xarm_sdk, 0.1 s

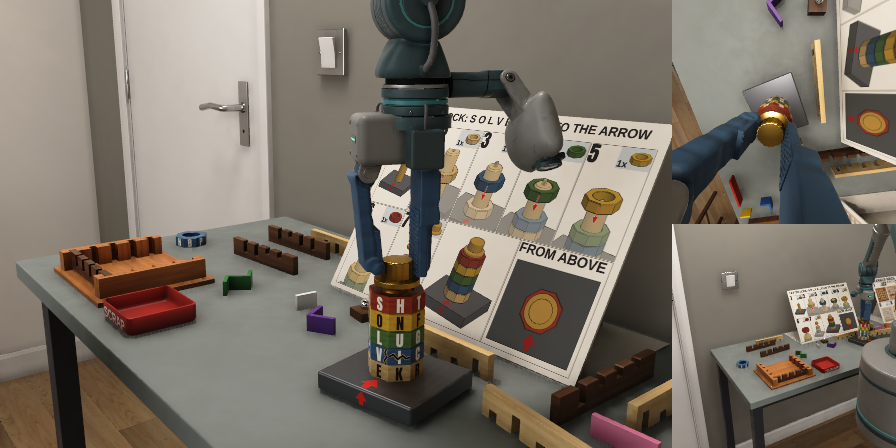R 619 -37 138, 0 -1 -100, 100 0 0, 31. Base. Camera 421 -677 340, 18 95 -24, 98 -19 0
arm.set_servo_cartesian([619.4, -37.2, 137.9, 179.7, 0.8, 89.8])
arm.set_gripper_position(293)
base.move(0.0, 0.0, 0.0)

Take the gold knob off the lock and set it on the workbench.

arm.set_servo_cartesian([617.1, -30.9, 139.6, 180.2, 0.6, 115.8])
arm.set_gripper_position(0)
base.move(0.1, 0.2, 0.0)
